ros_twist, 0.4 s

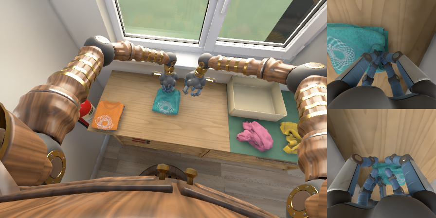R 717 -80 937, 1 14 -99, -70 70 10, 34, tips 0 -27 179, 27 0 179, 0 27 179, -27 0 179. L 745 76 881, -3 0 -100, 71 70 -2, 2, tips 0 9 179, 9 -1 181, 2 -12 181, -10 1 182. Base. Camera 104 9 1780, 46 7 -88, 15 -99 0

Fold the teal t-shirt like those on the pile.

right_twist: {linear: {x: 0.000, y: 0.000, z: 0.000}, angular: {x: 0.00, y: 0.00, z: 0.00}}
right_gripper: {position: 0.034}
right_thumb: {thumb_x: 0.000, thumb_y: 0.000, thumb_z: 0.000}
right_index: {index_x: 0.000, index_y: 0.000, index_z: 0.000}
right_middle: {middle_x: 0.000, middle_y: 0.000, middle_z: 0.000}
right_ring: {ring_x: 0.000, ring_y: 0.000, ring_z: 0.000}
left_twist: {linear: {x: 0.010, y: 0.001, z: 0.002}, angular: {x: 0.00, y: 0.00, z: 0.00}}
left_gripper: {position: 0.034}
left_thumb: {thumb_x: 0.000, thumb_y: 0.085, thumb_z: 0.032}
left_index: {index_x: 0.110, index_y: 0.000, index_z: 0.043}
left_middle: {middle_x: 0.000, middle_y: -0.118, middle_z: 0.050}
left_ring: {ring_x: -0.122, ring_y: -0.001, ring_z: 0.048}
cmd_vel: {linear: {x: 0.000, y: 0.000}, angular: {z: 0.000}}
